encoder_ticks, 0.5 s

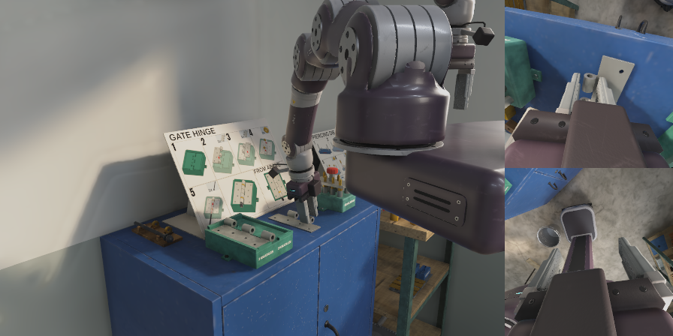R joints -8 -3 4 139 0 39 7, 291 -159 344, 1 0 -100, 1 -100 0, 94. L joints -15 75 13 58 27 26 -163, 560 5 24, 11 -24 -97, -41 87 -26, 30. Torso joints 914. Base. Camera -306 512 418, 90 -35 -25, -37 -93 -2
1961,2017,2089,3633,2046,2495,2130,94,1873,2906,2196,2706,2355,2349,192,30,914,0,0,2048

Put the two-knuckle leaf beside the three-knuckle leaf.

1961,2019,2089,3631,2047,2496,2130,94,1872,2918,2194,2696,2352,2347,196,0,914,0,0,2048
